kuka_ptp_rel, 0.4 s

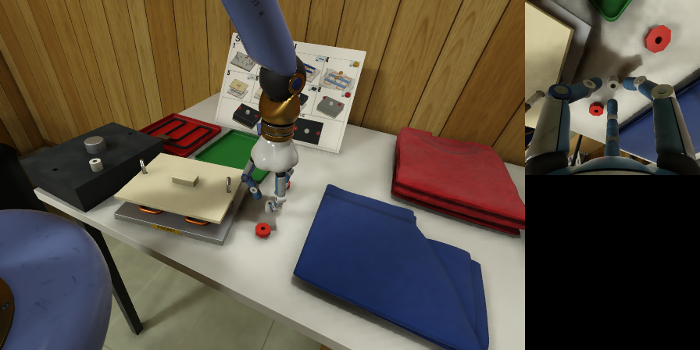R joints 5 47 -14 102 19 33 48, 516 -128 41, 1 -1 -100, 20 -98 1, 36, tips 0 -26 147, 22 13 146, -22 13 147. Torso joints 578. Camera 109 -271 416, 74 30 -60, 42 -90 7

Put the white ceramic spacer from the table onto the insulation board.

PTP_REL {A1 0.72, A2 2.34, A3 0.82, A4 -0.56, A5 0.57, A6 -1.86, A7 -0.56}
GRIP(35.7)
